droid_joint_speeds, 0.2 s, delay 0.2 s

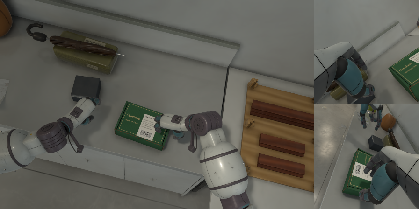R joints 49 50 -43 101 86 -72 -43, 622 -219 178, 1 -1 -100, 23 97 -1, 52, tips 20 22 153, 31 94 155, 6 93 154. L joints 30 43 -44 128 -2 -61 54, 612 105 194, 46 -10 -88, -87 17 -47, 30, tips 21 -23 153, 22 -93 155, 9 -54 93. Torso joints 560. Base. Camera 178 -191 1342, 43 4 -90, 29 -95 9

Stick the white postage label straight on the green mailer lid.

[0.00, 0.02, 0.02, -0.02, 0.03, -0.02, -0.03, 0.56, 0.000, 0.000, 0.000, -0.007, -0.007, -0.005, 0.000, 0.000, 0.000, 0.00, 0.00, 0.00, 0.00, 0.00, 0.01, 0.00, 0.74, 0.000, 0.000, 0.000, 0.000, 0.000, 0.000, 0.000, 0.000, 0.000, 0.000, 0.000, 0.000, 0.00]
